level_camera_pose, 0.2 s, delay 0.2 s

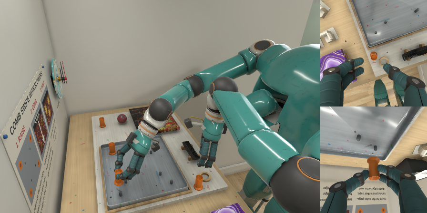R -123 500 515, -54 77 -33, 54 1 -84, 16, tips 0 -17 145, 12 15 146, -12 17 146. L 139 460 542, -13 99 2, 9 -1 100, 41, tips 0 30 146, 12 -29 146, -12 -29 147. Base. Camera 613, 0 46 89, 100 -1 0
R469625379446577467554501416016t500500500i500500500m500500500 L535615385487599502509499600041t500500500i500500500m500500500 B500500500

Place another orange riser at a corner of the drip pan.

R469629377447577466555501416001t500509497i500493497m500493498 L535615386487599502509499600041
